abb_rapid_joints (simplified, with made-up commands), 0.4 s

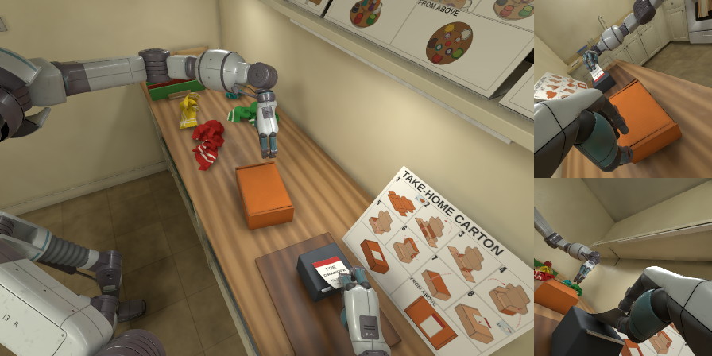R joints 82 41 -36 36 142 -89 -93, 863 -409 994, 23 77 -59, 17 57 80, 0, tips 22 49 152, 30 64 153, 6 68 153. L joints 100 40 -72 82 106 -72 -52, 787 119 996, 0 -1 -100, -3 100 -1, 24, tips 22 -36 153, 30 -80 155, 6 -80 155. Torso joints 461. Base. Camera 594 -669 1659, 18 69 -70, 97 -23 2
T_ROB_R: MoveAbsJ [81.7,40.8,-35.8,36.5,142.1,-88.5,-93.2], v10, fine, tool0;
T_ROB_R: g_MoveTo 0.0;
T_ROB_R: Set_thumb [21.7,49.0,151.5];
T_ROB_R: Set_index [30.0,64.2,153.4];
T_ROB_R: Set_middle [5.5,68.2,153.3];
T_ROB_L: MoveAbsJ [100.4,39.9,-72.3,82.2,106.3,-71.9,-51.8], v10, fine, tool0;
T_ROB_L: g_MoveTo 23.8;
T_ROB_L: Set_thumb [21.5,-35.8,153.0];
T_ROB_L: Set_index [29.8,-79.8,154.8];
T_ROB_L: Set_middle [5.9,-80.2,154.6];
Set_torso [460.6];
Set_base [0.0,0.0,0.0];

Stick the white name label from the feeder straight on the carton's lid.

T_ROB_R: MoveAbsJ [84.8,42.1,-34.4,37.0,140.8,-89.7,-89.1], v150, fine, tool0;
T_ROB_R: Set_thumb [22.1,56.6,148.9];
T_ROB_R: Set_index [29.5,58.5,151.6];
T_ROB_R: Set_middle [6.1,66.0,152.3];
T_ROB_L: g_MoveTo 23.7;
T_ROB_L: Set_thumb [21.8,-35.9,153.1];
T_ROB_L: Set_index [29.7,-80.1,154.8];
T_ROB_L: Set_middle [5.9,-80.3,154.7];
Set_base [0.0,-0.2,0.0];
